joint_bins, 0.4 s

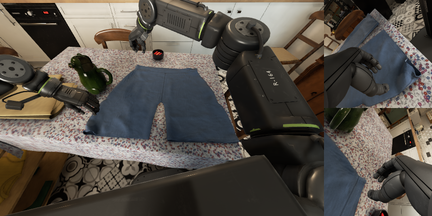R joints 103 14 -94 59 97 -57 -17, 678 -13 105, 22 -14 -97, 54 84 0, 27, tips 13 20 105, 18 59 105, 4 59 105, -11 59 102, -23 61 92. L joints 95 70 -90 113 125 -74 -62, 403 219 26, 0 0 -100, 20 98 0, 33, tips 13 -16 104, 17 -62 105, 3 -62 105, -11 -63 103, -23 -65 91. Torso joints 515. Base. Head -11 54. Camera 125 -13 375, 57 -12 -82, -20 -98 0

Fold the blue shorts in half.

128 128 127 128 130 128 129 86 128 128 128 128 128 128 128 128 128 128 128 128 128 128 128 128 128 128 128 128 128 128 105 128 128 128 128 128 128 128 128 128 128 128 128 128 128 128 128 128 128 128 128 128
